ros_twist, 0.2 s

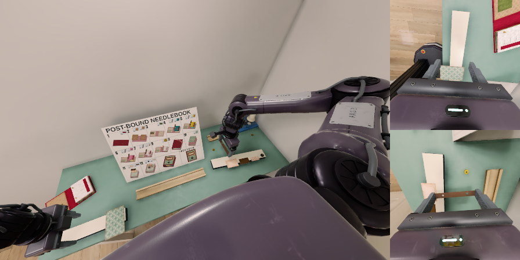R 364 -355 875, 1 0 -100, 99 -13 1, 97. L 330 329 919, 0 0 -100, 99 -15 0, 70. Base. Head -29 52. Camera 120 -37 1487, 54 -30 -79, -48 -88 0

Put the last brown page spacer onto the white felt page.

right_twist: {linear: {x: -0.134, y: 0.219, z: 0.018}, angular: {x: 0.01, y: 0.03, z: 0.03}}
right_gripper: {position: 0.091}
left_twist: {linear: {x: 0.000, y: 0.000, z: 0.000}, angular: {x: 0.00, y: 0.00, z: 0.00}}
left_gripper: {position: 0.070}
cmd_vel: {linear: {x: 0.000, y: 0.000}, angular: {z: 0.00}}
head: {pan: 0.00, tilt: 0.00}
